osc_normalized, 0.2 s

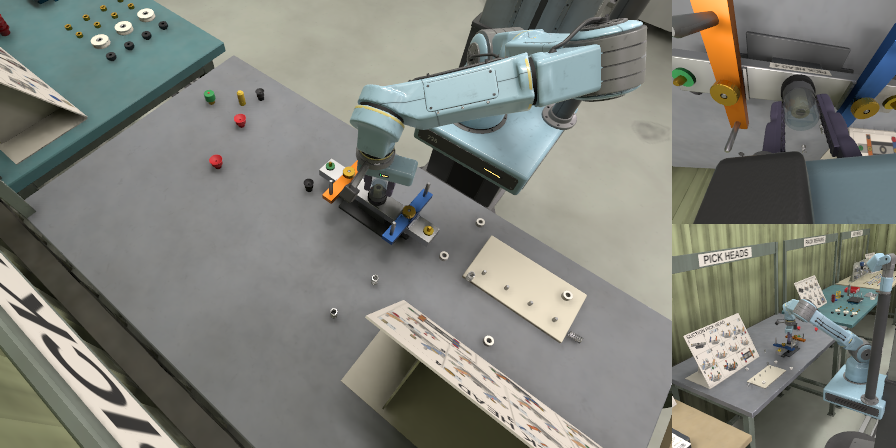R 526 -20 98, 0 0 -100, -35 94 0, 33. Base. Camera 951 228 775, -40 -31 -86, -63 78 1

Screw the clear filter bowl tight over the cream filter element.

[-0.037, -0.001, 0.000, 0.000, -0.007, -0.660, 0.98, 0.000, 0.000, 0.000]
